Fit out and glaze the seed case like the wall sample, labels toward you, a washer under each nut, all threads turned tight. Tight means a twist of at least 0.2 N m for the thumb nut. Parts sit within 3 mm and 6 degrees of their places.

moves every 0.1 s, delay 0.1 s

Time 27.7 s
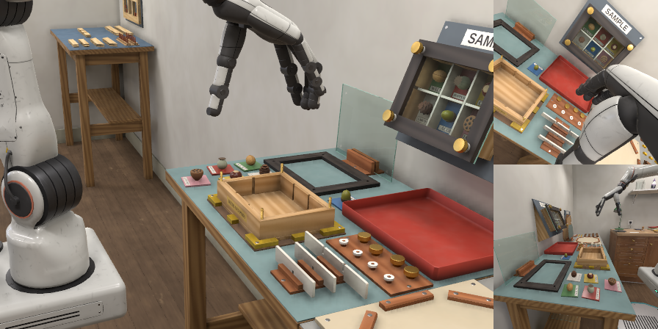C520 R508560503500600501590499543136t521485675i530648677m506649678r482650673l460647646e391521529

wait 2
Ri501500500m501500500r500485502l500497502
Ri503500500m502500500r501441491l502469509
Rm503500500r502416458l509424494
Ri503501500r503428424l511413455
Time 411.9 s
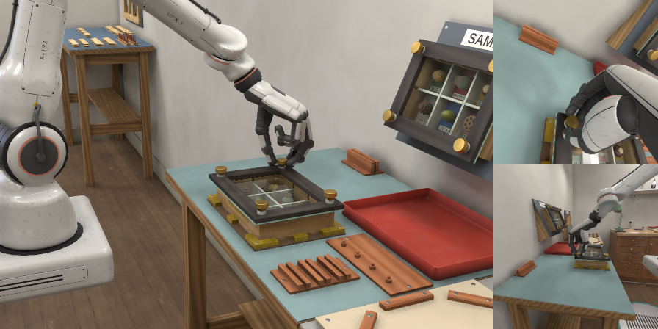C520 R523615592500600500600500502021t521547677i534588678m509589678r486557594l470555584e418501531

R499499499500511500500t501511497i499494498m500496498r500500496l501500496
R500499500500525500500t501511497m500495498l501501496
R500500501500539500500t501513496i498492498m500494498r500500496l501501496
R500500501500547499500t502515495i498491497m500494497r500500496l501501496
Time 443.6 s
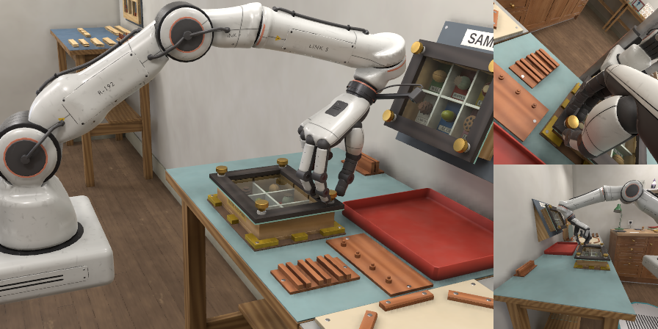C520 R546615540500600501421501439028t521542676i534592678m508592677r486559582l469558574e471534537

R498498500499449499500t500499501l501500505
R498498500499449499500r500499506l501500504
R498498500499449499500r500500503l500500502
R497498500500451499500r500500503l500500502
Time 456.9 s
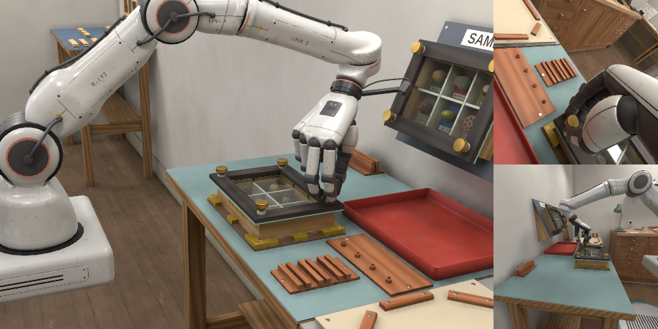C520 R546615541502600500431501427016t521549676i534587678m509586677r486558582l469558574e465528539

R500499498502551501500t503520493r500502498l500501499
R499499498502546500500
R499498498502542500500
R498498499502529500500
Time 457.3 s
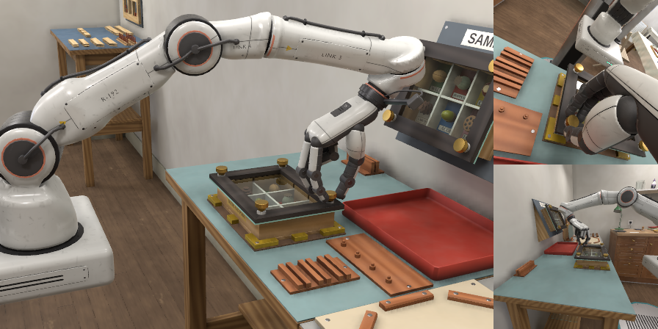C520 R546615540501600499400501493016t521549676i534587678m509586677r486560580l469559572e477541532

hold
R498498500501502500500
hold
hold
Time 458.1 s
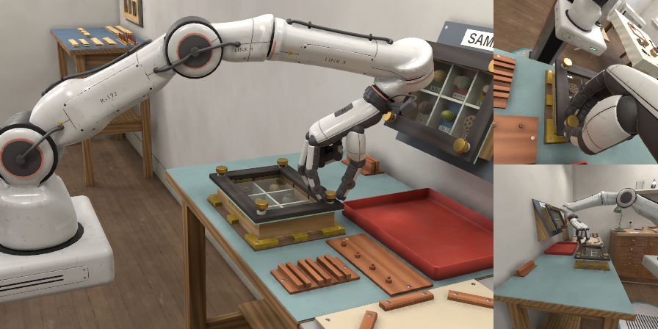C520 R546615540500600500400500508017t522548676i534587678m509586677r486560580l469559572e478542528

R499498500500475500500t500499500i500502500m500502500
R499499501500460500500t500499500i500502500m500502500
R498500501500453500500t500497500i500504500m500504500
R497499501499449500500t500494500i500505500m500506500r500499506l501498505
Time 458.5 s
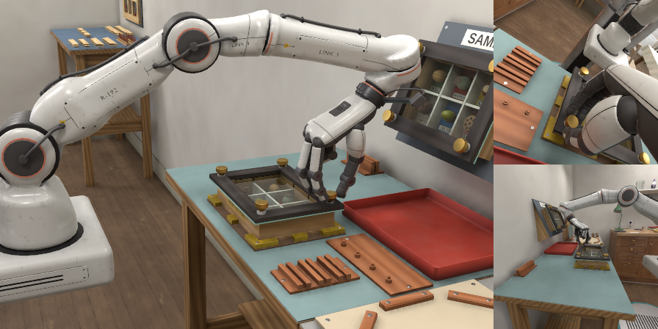C520 R546615541500600501407501464022t522546676i534590678m509588677r486559580l469559572e476540533

R498498501499448499500m500504501r500499505l500498504
R498498501499449499500t500496500i499501500r500498510l501497508
R498499500499448499500l500499505
R498499500499449499500r500499506l500500504
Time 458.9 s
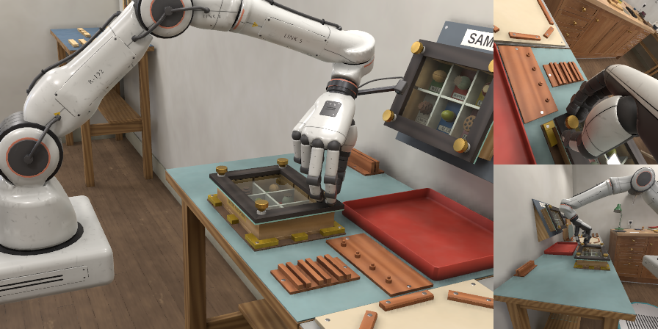C520 R546615541500600501459501409032t521541676i534593678m509593678r486557588l469556579e463526539

R498498500499450499500r500500503l501500502
R498498501500451499500r500500503l501500502
R498498500500451499500l501500502
R498498499500452499500l500500502
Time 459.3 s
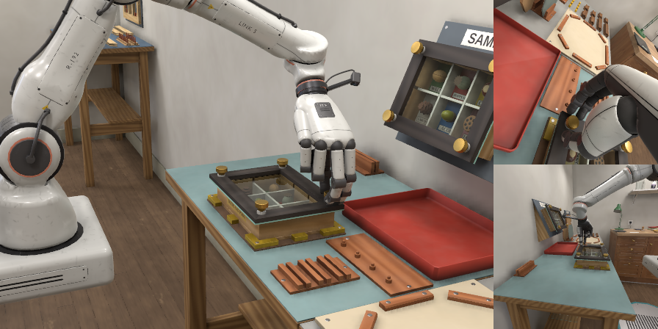C520 R546615541500600500534501406032t521540676i533593678m509593678r486557593l470556582e444511535

R498499499501455499500l500499502
R498499499501459499500
R498498499501462499500
R498498499501467499500
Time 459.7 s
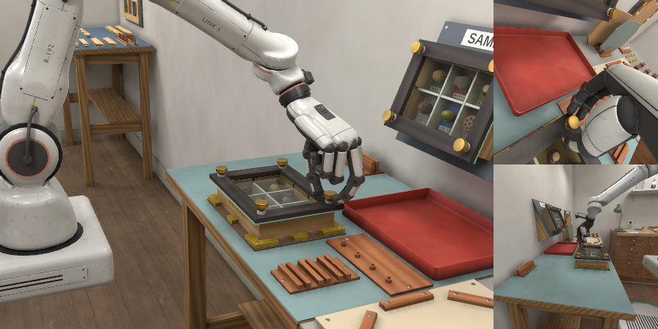C520 R545615541499600500585501447032t521540676i533593678m509593678r486557594l469555585e429503527

R499499498501480498500
R500499498501493498500
hold
R499499500
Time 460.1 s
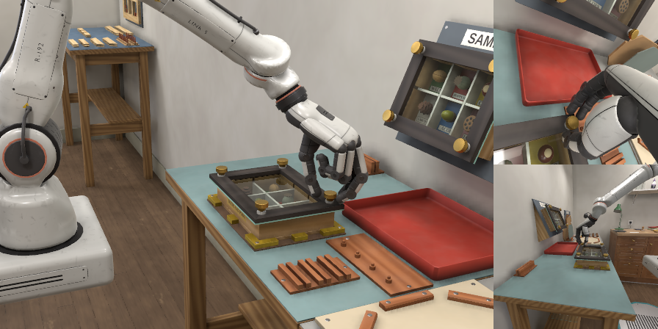C520 R545615540501600500595499470032t521540676i533593678m509593678r486557594l469555585e424501524

Rt500502500i500498500m500497500
R499499500500501500500t500505500i500495500m500495500
R499500499500502500500m500495500
R500500499500502500500t500504500i500495500m500495500
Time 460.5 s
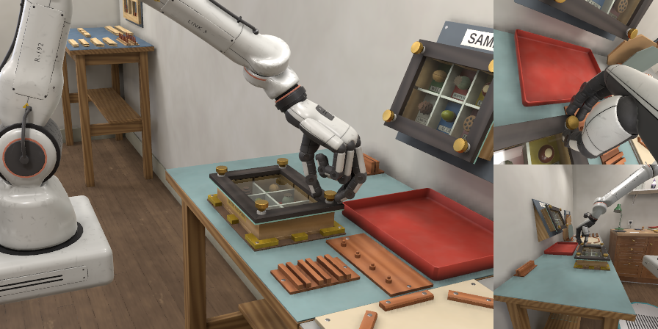C520 R545615541501600500595499469025t521543676i533590678m509590678r486557594l469555585e424501524

R500500499501503500500t500504500i500496500m500496500
R499499500501506500500t500501500i500499500m500499500
R499499500500510500500t501507498i500497499m500497498r500500498l501500498
R499500500499524500500t501515495i499493497m500493496r500500496l501501496
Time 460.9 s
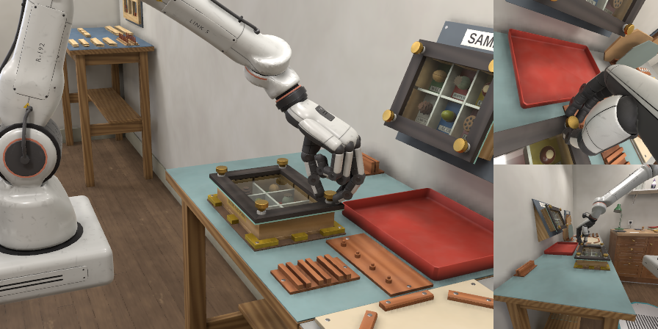C520 R545615540501600501592500462020t521546677i534587678m509587678r486557594l469555585e424501524

R499500501500539500500t502520493i498491496m499490495r500500496
R500499501500546500500t502518494i498491497r500500496l501501496
R500499501499548501500t502519494i498489497m499490496r500500496l501501497
R501499501499548501500t502518494r500500496l501501497
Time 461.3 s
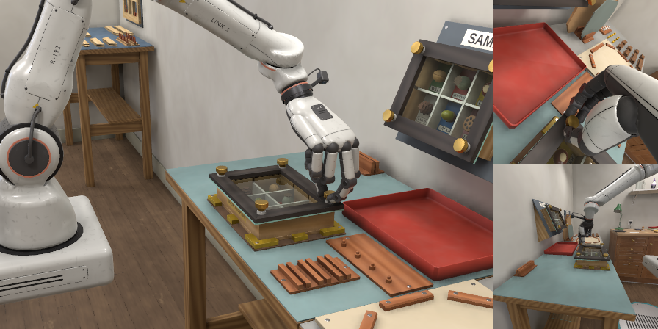C520 R545615541502600501555500417016t522549676i533586677m508586677r486557589l470557580e433505530

R501499501500549501500r500501496l500501497
R500499500500550501500r499501496l500501497
R500499500500550502500
R501499499501550502500m500491497r499501496l500501497
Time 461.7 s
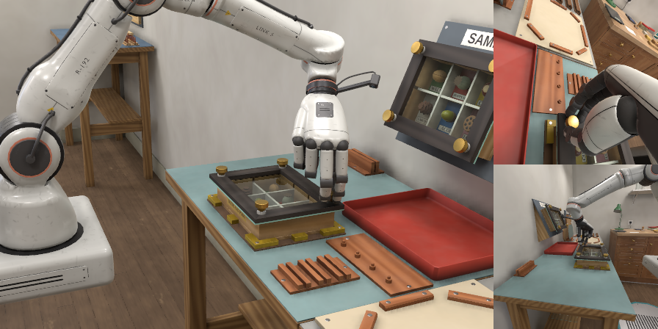C520 R546615541502600500483500402016t521549676i534586678m508585677r486558584l470558576e452516538

R501499499501551501500
R500499499501553501500r500502497l500501497
R500499499501553501500
R500499499502550500500
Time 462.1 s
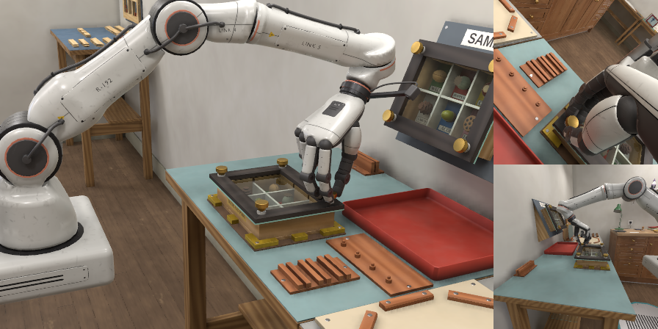C520 R546615540501600499418500443016t522549676i534586678m508585677r486559580l469559573e470533538

R499499498502547500500t501519494r499502499
R499499498502541500500
R499498499501528500500
R499498499501512500500
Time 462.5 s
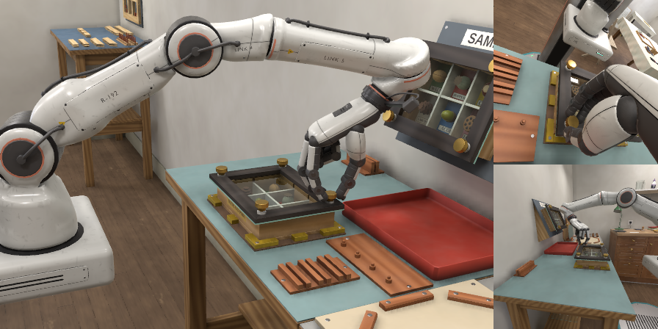C520 R546615540500600499400500506016t521548676i534585678m508585677r485561579l469559572e477542530

hold
hold
hold
hold
hold
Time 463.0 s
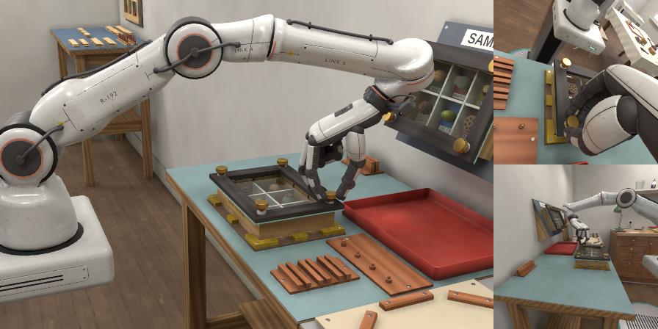C520 R546615540500600500401500511016t521548676i534585678m508585677r485561579l469559572e478542528

R498498500
hold
hold
R499498500500499500500t502512496i499494498m500495498
R499497500500498500500t500503499i500499499m500499499
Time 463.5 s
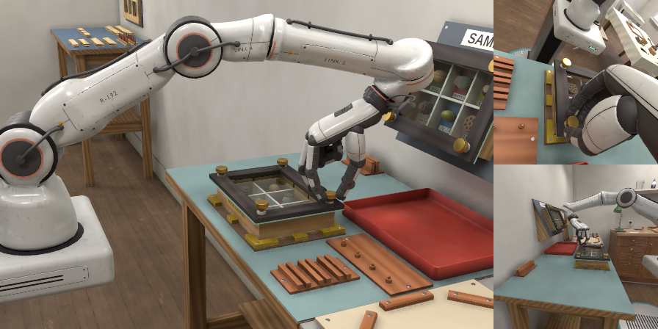C520 R546615540500600500401500511016t521548676i534585678m508585677r485561579l469559572e478542528

R499497500500495500500t500499500i500501500m500501500
R499498500500489499500t500499500i500501500m500501500
R498499501500475499500t500498500i500501500m500501500
R498499501500461500500t500497500i500502500m500502500
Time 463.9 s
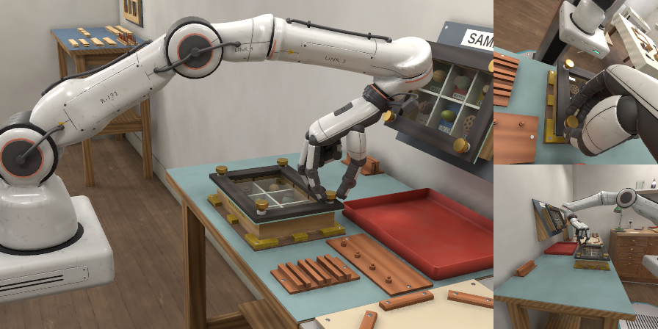C520 R546614540501600501400501502019t521547676i534588678m508587678r485561579l469559572e477542529

R498499501499453500500t500494500i499505500m500506500r500499502l500499502
R498499500499449500500i499505500r501495505l501496504
R498499501499447500500i500503500r500497509l500498506
R498499501499449500500m501501500r500499505l502497506
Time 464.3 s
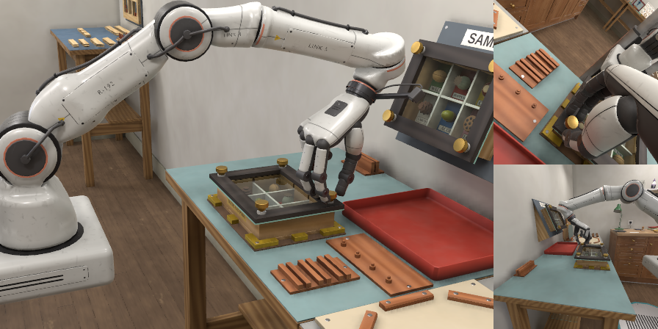C520 R546614540501600502421501438029t521541676i533592678m508592678r486559582l469558574e470534537

R498499501499449499500r500500504l501499508
R498498500499450499500t500500501r500501505
R497498500499450499500r500501505
R497499500500451499500r500500503l500500502
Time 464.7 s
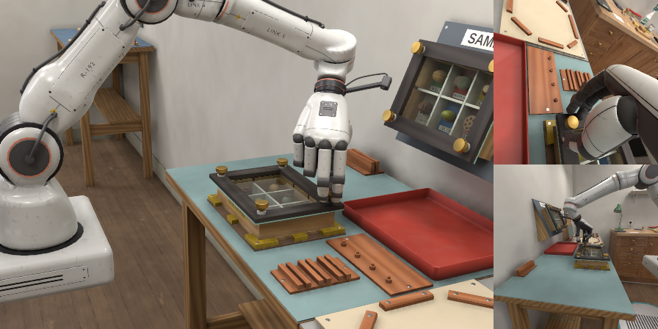C520 R546615541500600501488501401031t521540676i534593678m509593678r486557589l470555583e454518538

R497499500500453499500r500500502
R498499499500453498500r500499502
R498499499501455498500
R498499498501459499500
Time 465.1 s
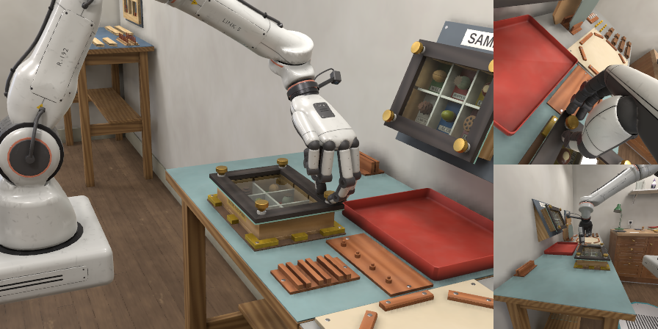C520 R545615541499600500558500419031t521540677i534593678m509593678r486557593l469555585e436506531

R498498498501462499500
R498499499501467499500
R499499499501480498500
hold
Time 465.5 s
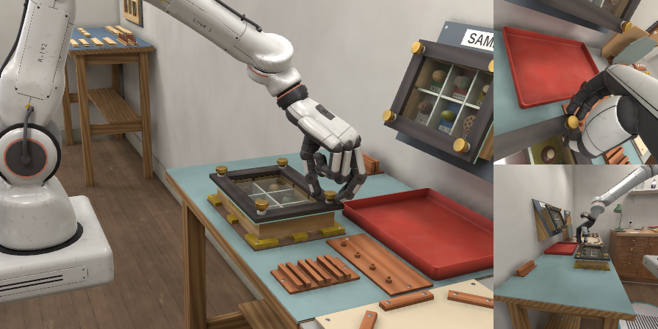C520 R545614541499600500593501464031t521540677i534593678m509593678r486557594l469555585e425502524

R499499499
R499499499
R499499499500500500500t500504500i500497500m500497500
R499500500500501500500t500506500i500495500m500495500
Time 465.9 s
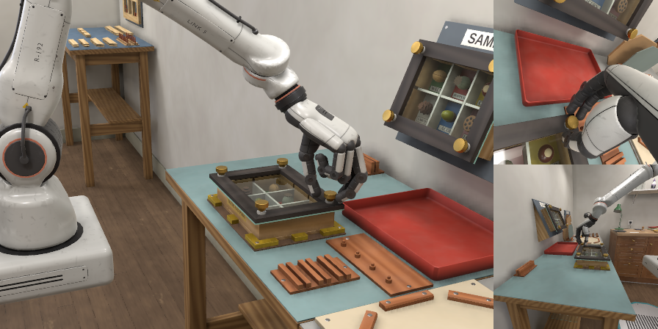C520 R545614540501600501595499469031t521540677i534593678m509593678r486557594l469555585e424501523

R499500500500502500500t500506500i500495500
R499500499500502500500t500505500i500495500m500495500
R499500499500503500500t500502499i499499499m500499499
R499500500500505500500t501508497i499496498m499497498r500501497l501501498
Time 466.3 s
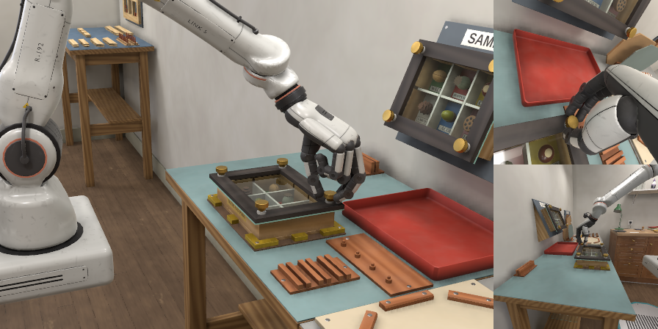C520 R545615540501600500594499467020t521547677i534588678m509588678r486557594l469555585e424501524

R499500500500510500500t502516494i498493497m499493496r500500496l501501496
R499499500500525500500t502520493i498490497m499491496r500500496
R500499501500539500500r500500496l501501496
R501499501500545500500r500500496l501501496
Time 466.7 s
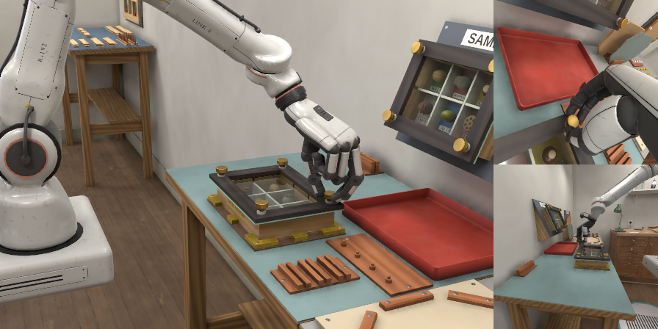C520 R545615540501600501586500448016t521550675i534588677m508586677r486557590l470556581e427502526

R501498500499547501500r500501496
R501498500499548501500r500501496l500501497
R501499500500550501500r500501496l500501497
R500498499500550501500
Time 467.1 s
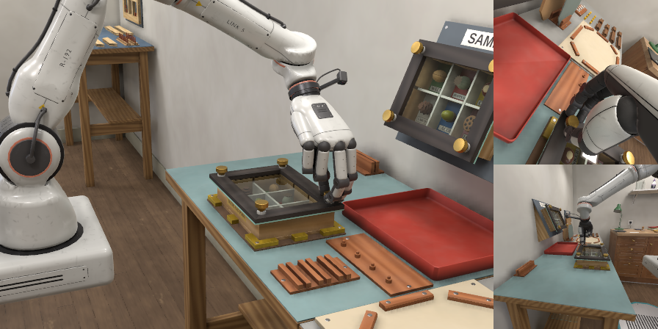C520 R545615541502600501531500405016t521549675i533587677m508586676r486558585l470557577e442509534

R500498499500549502500r499501496l500501497
R500499499501551502500
R500500499501553501500
R500499498501552501500i499490497r500502499l500501499
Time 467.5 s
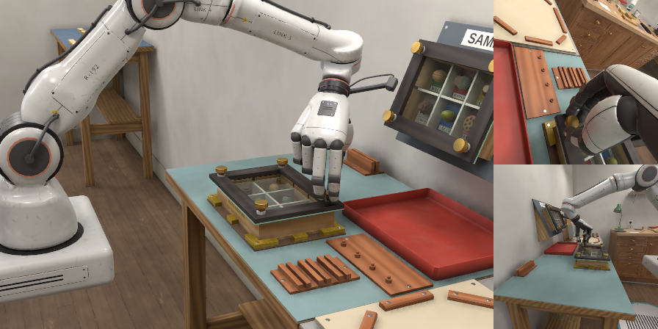C520 R546615541501600500456501410016t521550675i533587677m508586676r486559581l469559573e461524539

R499499498502552501500
R499499498502551500500
R499499499502547500500
R499498499502542501500
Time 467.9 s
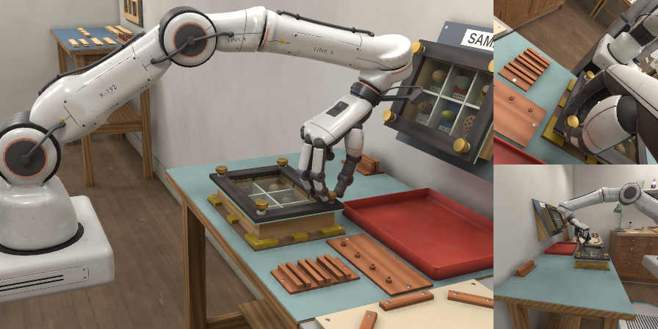C520 R546615540501600499405501469016t521549676i534586677m508586676r486560580l469560573e475539534

R498498499502529501500
hold
hold
Rt503517495i498493498m500495499r499501499
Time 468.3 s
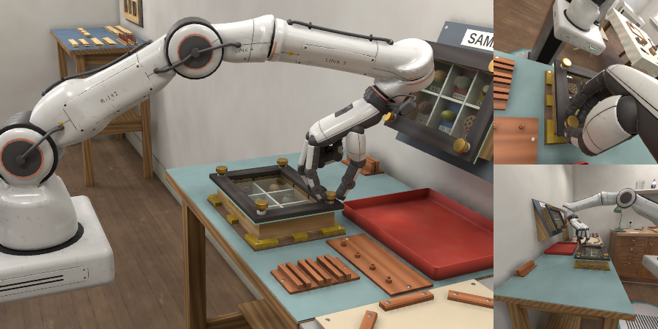C520 R546615540500600500401500511016t520549676i534586677m508585676r486560580l469560573e478542528

R498498501501498499500t501508498i499497499m500498499r500501500
R498498501501494499500t500499500i500501500m500500499r500499500
R498498501500489500500t500499500m500501500r500499500
R499498501500475500500t500499500i500502500m500502500
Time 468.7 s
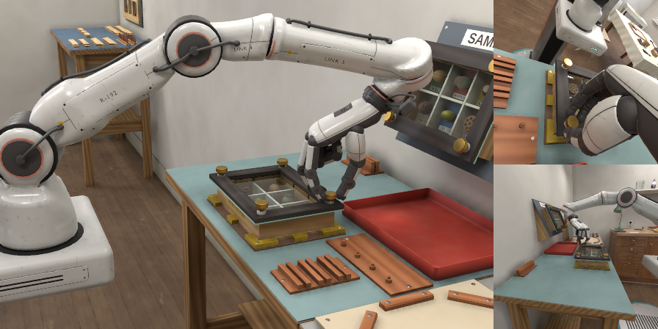C520 R546615540501600500400501507018t520547676i534587677m508586676r486561580l469560573e477541528

R499499501500460500500t499499500i500502500m500503501
R498499501500452500500t499497500i500503500m500504500
R498499501499449500500
R498499500499448500500t500497500m500502500r500499502l501498503
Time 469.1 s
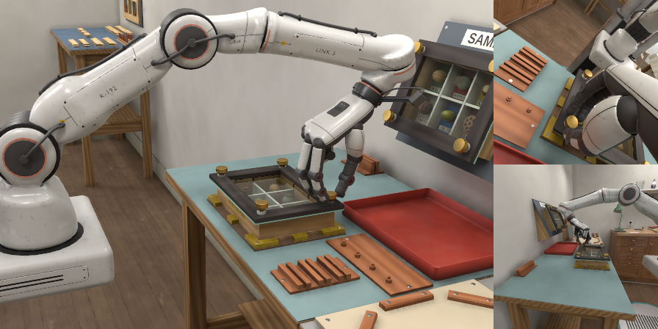C520 R546615541501600501410501455023t520545676i534589677m508589677r486560580l469560573e474537535

R498498500499448500500t501497500i500501500m500502501r500498506l500498504
R498498500499449499500i500501500m501502501r500499505l501497508
R498498501500449499500i500502500r500499509l500499505
R498498500500449499500l500500504
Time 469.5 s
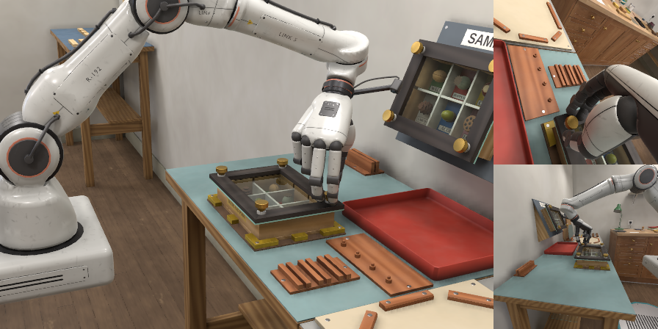C520 R546615541500600501468501405029t520541676i534591677m508592677r486558585l469557577e458522539

R498498500500450499500r500499506l501500502
R498498500500451499500t501499501r500500503l501500502
R498498499500453499500r500500502l501500502
R498499499500454499500l500500502
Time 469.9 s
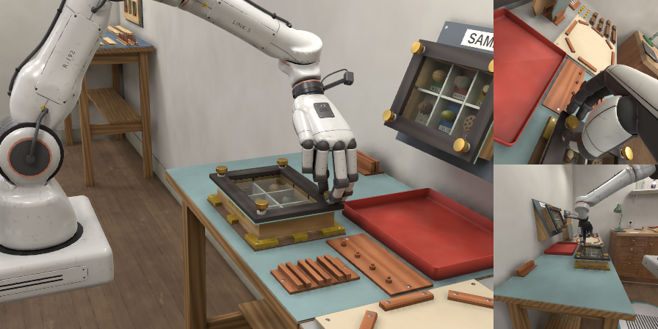C520 R545615541500600501542501409031t521541676i534593677m509592677r486557592l469557582e440508533

R498499499500459499500m500501501r500500501l500499502
R498498498501462499500
R498498498501466499500l501499501
R499498499501480498500
